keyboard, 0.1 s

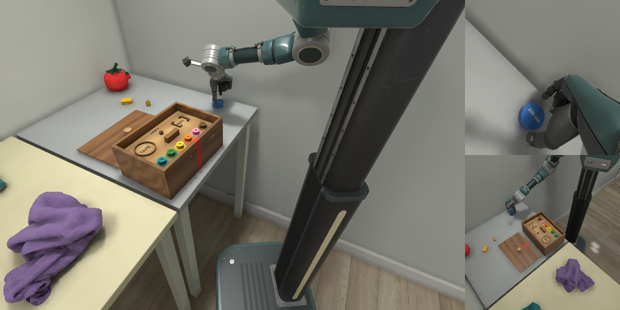R -46 508 919, 0 100 -1, 24 0 97, 42, tips 15 8 124, 15 86 126, 6 43 74, -10 40 66, -22 39 59. Base. Camera 550, 2 67 74, 100 -3 0

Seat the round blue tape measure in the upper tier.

> f4 x3 thumb 0 2 0 index 0 -2 0
